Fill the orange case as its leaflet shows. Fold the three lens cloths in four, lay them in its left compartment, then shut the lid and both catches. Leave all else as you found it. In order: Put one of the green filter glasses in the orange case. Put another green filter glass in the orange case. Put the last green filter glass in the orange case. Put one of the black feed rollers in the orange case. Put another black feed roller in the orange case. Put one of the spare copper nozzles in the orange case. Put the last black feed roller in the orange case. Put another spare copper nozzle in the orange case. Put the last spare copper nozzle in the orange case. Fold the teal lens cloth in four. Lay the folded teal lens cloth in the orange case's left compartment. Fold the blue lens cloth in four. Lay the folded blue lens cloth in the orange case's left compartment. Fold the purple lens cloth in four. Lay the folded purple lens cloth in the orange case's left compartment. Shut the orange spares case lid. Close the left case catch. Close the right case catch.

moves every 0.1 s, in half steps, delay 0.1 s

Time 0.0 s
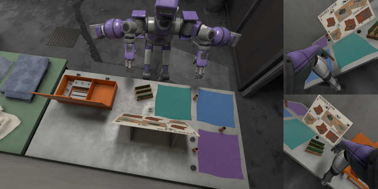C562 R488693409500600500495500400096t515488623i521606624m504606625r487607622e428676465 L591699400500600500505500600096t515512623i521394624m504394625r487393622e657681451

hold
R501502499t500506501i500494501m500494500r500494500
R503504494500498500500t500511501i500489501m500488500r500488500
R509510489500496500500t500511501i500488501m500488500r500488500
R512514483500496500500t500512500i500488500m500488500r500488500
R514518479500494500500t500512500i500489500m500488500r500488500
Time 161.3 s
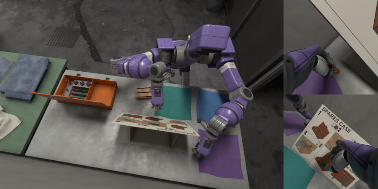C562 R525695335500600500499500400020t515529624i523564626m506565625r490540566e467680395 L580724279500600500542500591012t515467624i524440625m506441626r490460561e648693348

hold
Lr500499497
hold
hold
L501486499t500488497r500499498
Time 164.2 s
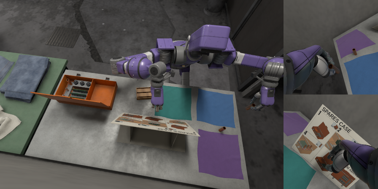C562 R525695335500600500499500400020t515529624i523564626m506565625r490540566e467680395 L663693335499600500496500600011t514467624i523440625m506442626r489457556e709685400

L585496560501488499500t501486496i499508497m500507497
L584498559500488500500t501488496i499507497m500506497
L583498557500488500500t501488497i499506498
L577498554501488499500m500506498e501508581
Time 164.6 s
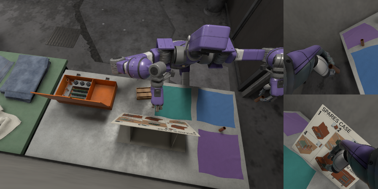C562 R525695335500600500499500400020t515529624i523564626m506565625r490540566e467680395 L679693346500600500488500599011t514467624i524441625m506442626r489457556e714686421

L565496546501490499500t501487496
L550498536500492500500t501488496
L533500524500494500500
L517500512m499507497
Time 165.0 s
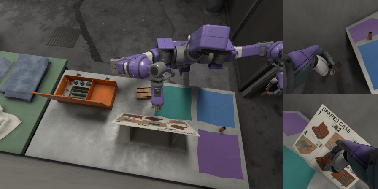C562 R525695335500600500499500400020t515529624i523564626m506565625r490540566e467680395 L694692357500600499480500598012t514467624i524440625m507441626r489457556e713688436

hold
hold
R514500501500498500500t500498500i500503500m500502500
R530502503t500494500i500506500m500506500
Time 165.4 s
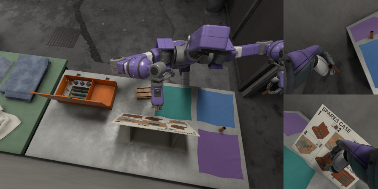C562 R525695335500600500499500400020t515529624i523564626m506565625r490540566e467680395 L695692358500600500479500598012t514467624i524440625m506441626r489457556e713688438

R547504503500496500500
R561504504500494500500
R576504506500492500500
R586504505500492500500
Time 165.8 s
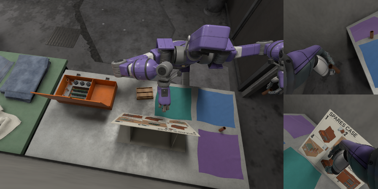C562 R536695336500600500503500400032t515523624i523570626m506571625r490540566e471679389 L695692358500600500479500598012t514467624i524440625m506441626r489457556e713688438

R590504506500492500500e546474438
R590504506500490500500
R592504508500490500500
R589506505501492499500
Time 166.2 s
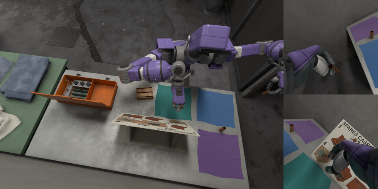C562 R553696337499600500509500400032t515523624i523570626m506571625r490540566e481674375 L695692358500600500479500598012t514467624i524440625m506441626r489457556e713688438

R591506501501492499500
R586506496500492500500
R584508485499492499500e565484459
R580510472499492499500
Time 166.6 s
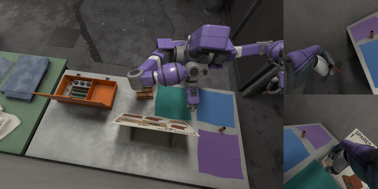C562 R574698337499600500516501401032t515523624i523570626m506571625r490540566e496670363 L695692358500600500479500598012t514467624i524440625m506441626r489457556e713688438

R579512462499492499500
R579514459499492499500
R580516456500494500500
R578514455500494500500
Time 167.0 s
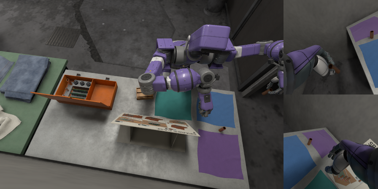C562 R592700330499600500521500402032t515523624i523570626m506571625r490540566e511669355 L695692358500600500479500598012t514467624i524440625m506441626r489457556e713688438

R578514455499494499500
R578514455499494499500
R577514456499494499500
R577516456499492499500
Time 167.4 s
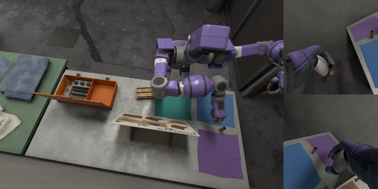C562 R608703320499600501525501403032t515523624i523570626m506571625r490540566e526670350 L695692358500600500479500598012t514467624i524440625m506441626r489457556e713688438

R575522458499492499500
R567528460
R552540468499498499500 Lt502489497i498507497
R536548477
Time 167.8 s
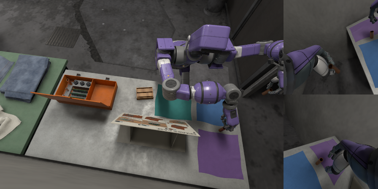C562 R623708312499600501529501404032t515523624i523570626m506571625r490540566e541672348 L695692358500600500479500598012t514467624i524440625m506441626r489457556e713688438

R525544485
R514532492
R506516495
hold
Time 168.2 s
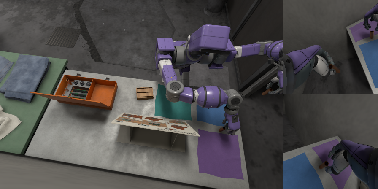C562 R628717309500600501529501404032t515523624i523570626m506571625r490540566e547677348 L695692358500600500479500598012t516468624i523440625m506442626r489457556e713688438

R500500500
Lt500488496i499507498m500505497
hold
hold
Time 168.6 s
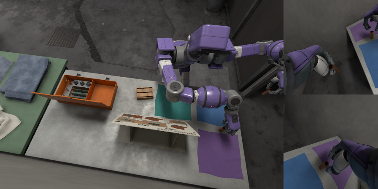C562 R628717309500600500529500404032t515523624i523570626m506571625r490540566e547677348 L695692358500600500479500598012t516468624i523440625m506442625r489457556e713688438

R500502500
R500508500
R500512500
R500512500 Lt499488497m500505498
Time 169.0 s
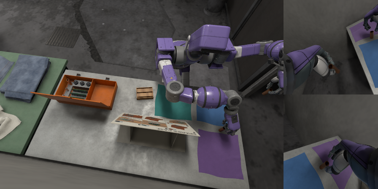C562 R628718309500600500529500404032t515523624i523570626m506571625r490540566e547678348 L695692358500600500479500598012t515468624i523440625m506442625r489457556e713688438

R501512501
R501512501
R501512501
R500510500
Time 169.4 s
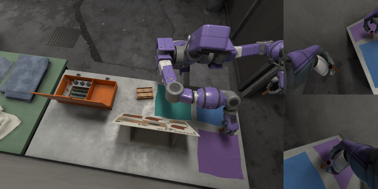C562 R629720309500600500529500404032t515523624i523570626m506571625r490540566e547679347 L695692358500600500479500598012t514468624i523441625m506442625r489457556e713688438

R500512500
R500512500
R500512500
R500512500
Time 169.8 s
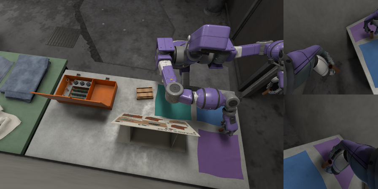C562 R629723309500600500529500404032t515523624i523570626m506571625r490540566e547680347 L695692358500600500479500598012t514468624i523441625m506442625r489457556e713688438

R500512503
hold
R500502500
hold
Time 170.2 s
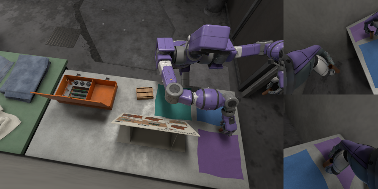C562 R629725309500600500529500404032t515523624i523570626m506571625r490540566e547681347 L695692358500600500479500598012t514468624i523441625m506442625r489457556e713688438

hold
Rt500503500i500496500m500498500
Rt500506500i500494500m500495500
Rt500506500i500494500
Rt500505500i500493500m500495500
Rt500504500i500494500m500495500
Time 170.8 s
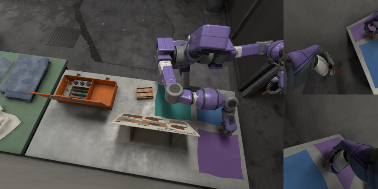C562 R629725309500600500529500404023t515528624i523565626m506567625r490540566e547681347 L695692358500600500479500598012t514468624i523441625m506442625r489457556e713688438

Rt500504500i500493499m500495500
Rt500504500m500495500
Rt499500500i500498500m500495500
Rt500506498i500497499m500498499
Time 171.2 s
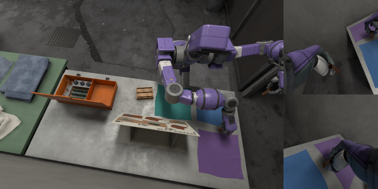C562 R629725309500600500529500404014t515531625i524558626m506562625r490540566e547681347 L695692358500600500479500598012t514468624i523441625m506442625r489457556e713688438

Rt501513496i499495498m500496498r500500497
Rt501514496i499495498
Rm500495497r500500497
Ri499494498m500494497r500500497 Lt502488496m500505498
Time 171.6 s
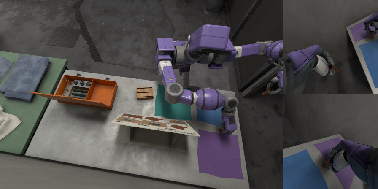C562 R629725309500600500529500404011t515533624i524557625m506561626r490540564e547681347 L695692358500600500479500598012t514468624i523441625m506442625r489457556e713688438

hold
Rr500500497
hold
Rr500501497
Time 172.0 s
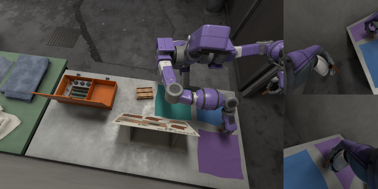C562 R629725309500600500529500404011t515533624i524557625m506561625r490540561e547681347 L695692358500600500479500598012t515468624i523440625m506442625r489457556e713688438

hold
hold
R500484500r500501498 L493500498
R500466500 L483500494500502500500
